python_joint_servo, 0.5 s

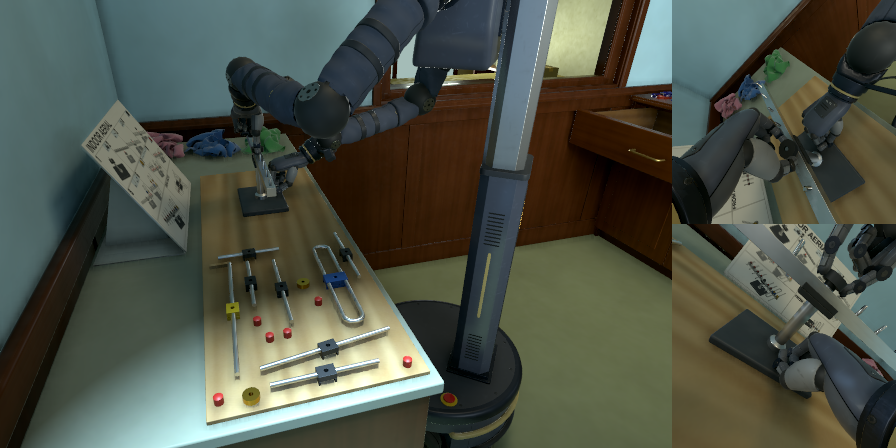R joints 16 -3 -55 67 -11 -24 28, 473 164 791, 26 24 -93, 71 60 35, 0, tips 34 67 99, 20 42 63, 5 40 64, -10 37 58, -22 37 55. L joints 22 48 -33 105 66 -63 -25, 485 215 944, -1 2 -100, -57 82 2, 13, tips 17 -28 124, 15 -68 125, 7 -43 68, -10 -40 61, -21 -40 55. Torso joints 825. Base. Camera -166 1140 1298, 37 -80 -46, -91 -42 -1
right.servo_j([0.276, -0.053, -0.956, 1.175, -0.200, -0.414, 0.489])
right.gripper.move(0.000)
right.move_thumb(0.034, 0.067, 0.099)
right.move_index(0.020, 0.042, 0.063)
right.move_middle(0.005, 0.040, 0.064)
right.move_ring(-0.010, 0.037, 0.058)
right.move_little(-0.022, 0.037, 0.055)
left.servo_j([0.389, 0.840, -0.578, 1.830, 1.157, -1.091, -0.433])
left.gripper.move(0.013)
left.move_thumb(0.017, -0.028, 0.124)
left.move_index(0.015, -0.068, 0.125)
left.move_middle(0.007, -0.043, 0.068)
left.move_ring(-0.010, -0.040, 0.061)
left.move_little(-0.021, -0.040, 0.055)
torso.move(0.825)
base.move(0.000, 0.000, 0.000)

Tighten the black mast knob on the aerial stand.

right.servo_j([0.270, -0.072, -0.940, 1.125, -0.238, -0.395, 0.493])
right.move_thumb(0.033, 0.060, 0.105)
right.move_index(0.020, 0.042, 0.064)
left.servo_j([0.502, 0.816, -0.633, 1.682, 1.413, -1.218, -0.872])
left.gripper.move(0.000)
left.move_thumb(0.014, -0.039, 0.121)
left.move_index(0.018, -0.051, 0.120)
left.move_middle(0.007, -0.043, 0.064)
left.move_ring(-0.009, -0.041, 0.057)
left.move_little(-0.021, -0.041, 0.052)
